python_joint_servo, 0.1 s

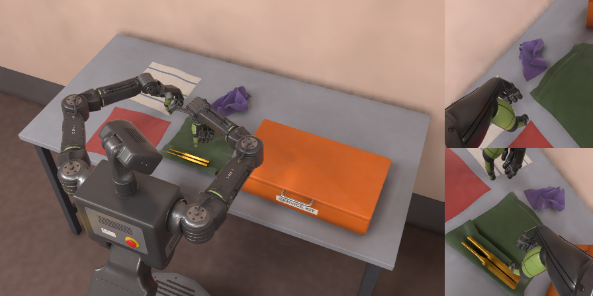R joints 92 10 -93 77 78 -79 61, 519 29 73, -35 -4 -94, 93 14 -35, 36, tips 15 21 125, 21 72 126, 4 72 126, -12 73 121, -28 75 109. L joints 93 39 -98 73 84 -48 22, 648 203 82, -1 -5 -100, -95 30 0, 36, tips 14 -21 124, 21 -72 126, 4 -73 125, -12 -74 121, -27 -75 110. Torso joints 336. Base. Camera -691 -660 1562, 61 29 -74, 41 -91 -2
right.servo_j([1.603, 0.178, -1.619, 1.347, 1.364, -1.377, 1.057])
right.gripper.move(0.036)
right.move_thumb(0.015, 0.021, 0.125)
right.move_index(0.021, 0.072, 0.126)
right.move_middle(0.004, 0.072, 0.126)
right.move_ring(-0.012, 0.073, 0.121)
right.move_little(-0.028, 0.075, 0.109)
left.servo_j([1.624, 0.677, -1.716, 1.276, 1.460, -0.843, 0.384])
left.gripper.move(0.036)
left.move_thumb(0.014, -0.021, 0.124)
left.move_index(0.021, -0.072, 0.126)
left.move_middle(0.004, -0.073, 0.125)
left.move_ring(-0.012, -0.074, 0.121)
left.move_little(-0.027, -0.075, 0.110)
torso.move(0.336)
base.move(0.000, 0.000, 0.000)

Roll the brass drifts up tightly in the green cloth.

right.servo_j([1.624, 0.219, -1.632, 1.334, 1.327, -1.315, 1.003])
right.move_middle(0.004, 0.072, 0.125)
right.move_little(-0.028, 0.074, 0.109)
left.servo_j([1.622, 0.647, -1.713, 1.257, 1.451, -0.846, 0.400])
left.gripper.move(0.037)
left.move_thumb(0.015, -0.021, 0.124)
left.move_ring(-0.012, -0.073, 0.121)
torso.move(0.331)
